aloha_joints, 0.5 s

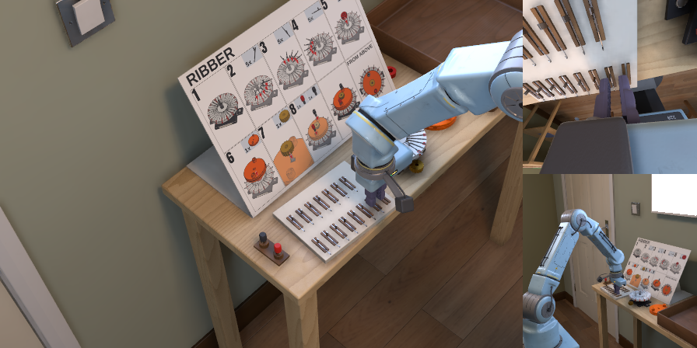R joints -25 36 -13 107 0 45 -3, 536 131 793, 0 0 -100, -7 -100 0, 12. Torso joints 397. Camera 4 796 1887, 51 -40 -77, -69 -72 -8
[-0.436, 0.624, -0.230, 1.870, 0.008, 0.778, -0.052, 0.17, 0.397]

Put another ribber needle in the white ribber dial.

[-0.431, 0.626, -0.228, 1.870, 0.009, 0.776, -0.055, 0.00, 0.397]
